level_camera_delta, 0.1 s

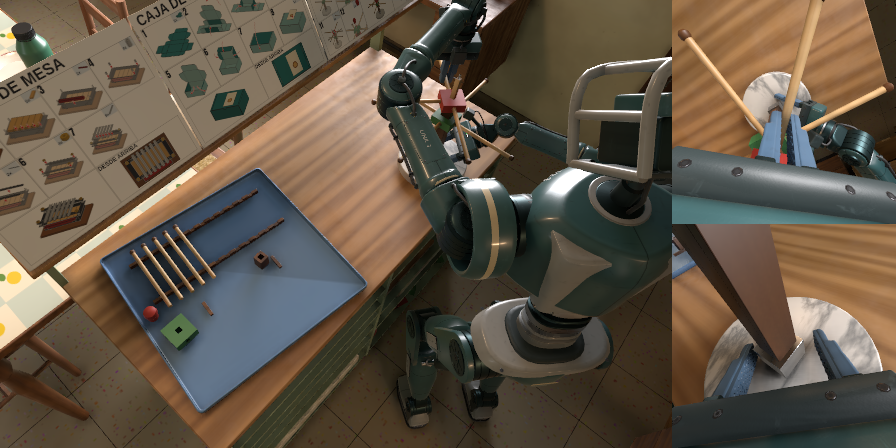R 327 1057 921, -85 52 -6, -7 0 100, 67. L 323 844 998, 0 100 2, 100 0 7, 9. Base. Camera 1916, 4 84 54, 100 -4 0

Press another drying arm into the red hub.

R504526498501500493500 L499502506499500500491 B500500500
